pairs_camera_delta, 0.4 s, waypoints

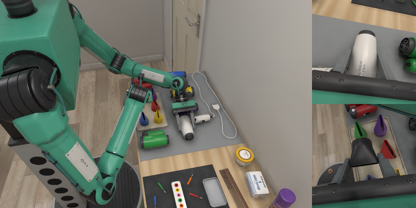R -75 -16 1107, -3 10 99, 99 -10 4, 58. L 145 108 1066, 16 99 -5, -99 15 -8, 55. Camera 865, -5 -71 -70

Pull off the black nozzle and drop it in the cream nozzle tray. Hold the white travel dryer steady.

R: position x=+2 y=+10 z=+16 grip=-10 | L: position x=+0 y=+0 z=+0 rotation rx=+0.3 ry=+0.0 rz=-0.1 grip=-10
